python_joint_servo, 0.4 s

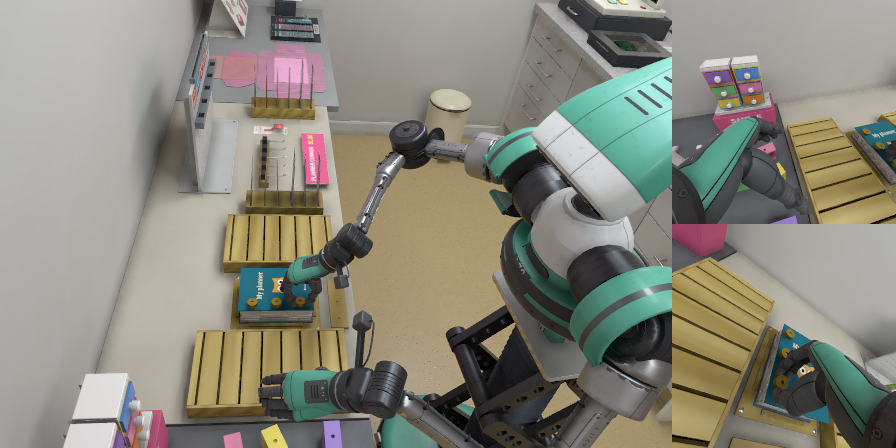R joints 70 54 -88 112 33 -72 83, 502 -186 36, 0 1 -100, 97 -24 0, 15, tips 15 33 123, 24 63 125, 6 63 125, -10 42 56, -22 42 51. L joints 31 24 -14 108 44 -78 37, 547 114 171, 1 -56 -83, -100 0 -1, 96, tips 15 12 123, 21 -106 124, 4 -106 125, -13 -107 122, -28 -104 102. Torso joints 298. Base. Camera 640 632 1001, -18 -73 -65, -98 16 9
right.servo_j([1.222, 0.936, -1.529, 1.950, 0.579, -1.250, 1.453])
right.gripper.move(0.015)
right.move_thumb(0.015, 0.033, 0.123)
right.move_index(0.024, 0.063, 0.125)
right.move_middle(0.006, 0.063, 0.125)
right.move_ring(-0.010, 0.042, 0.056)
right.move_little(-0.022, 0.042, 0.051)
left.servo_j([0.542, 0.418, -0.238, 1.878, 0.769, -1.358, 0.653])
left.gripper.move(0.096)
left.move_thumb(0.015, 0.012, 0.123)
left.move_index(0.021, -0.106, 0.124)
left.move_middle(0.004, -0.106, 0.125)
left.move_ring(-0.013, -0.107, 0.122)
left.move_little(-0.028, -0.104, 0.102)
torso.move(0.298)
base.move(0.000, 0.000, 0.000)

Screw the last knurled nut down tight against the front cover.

right.servo_j([1.173, 0.616, -1.415, 1.685, 0.638, -1.865, 2.128])
right.gripper.move(0.001)
right.move_thumb(0.015, 0.036, 0.123)
right.move_index(0.023, 0.062, 0.125)
right.move_middle(0.006, 0.062, 0.125)
